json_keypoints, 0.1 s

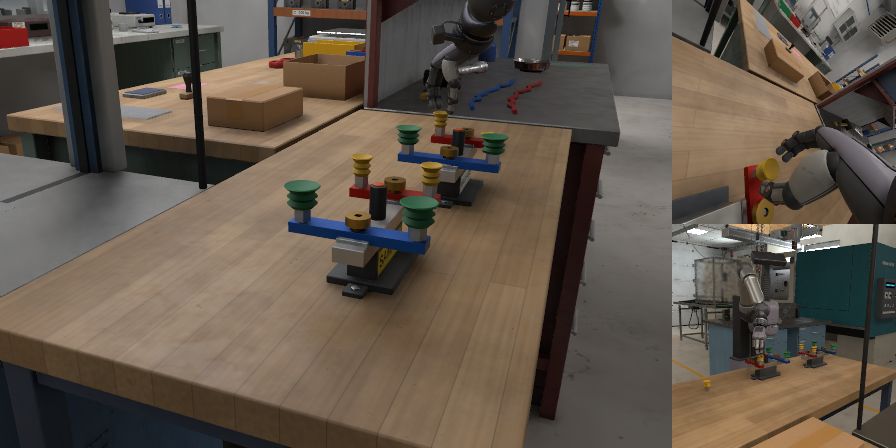R 448 -426 1011, 0 0 -100, 58 -82 -1, 37, tips 13 15 104, 20 64 105, 5 65 106, -8 34 56. Base. Camera 333 636 1204, 25 -90 -37, -96 -28 2
{"arm": {"points": [447.9, -426.6, 1131.4, 431.3, -402.9, 1011.5, 463.9, -449.2, 1011.2], "thumb": [12.5, 15.4, 104.2], "index": [19.9, 64.4, 105.1], "middle": [5.3, 65.0, 105.6], "ring": [-8.2, 33.7, 55.7]}, "base": [0.0, 0.0, 0.000]}

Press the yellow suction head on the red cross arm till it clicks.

{"arm": {"points": [449.2, -427.5, 1114.1, 432.3, -403.4, 994.2, 466.0, -451.2, 994.1], "thumb": [12.7, 14.0, 104.1], "index": [19.8, 64.6, 105.1], "middle": [5.2, 65.5, 105.7], "ring": [-8.2, 33.7, 55.9]}, "base": [0.1, -0.1, 0.000]}
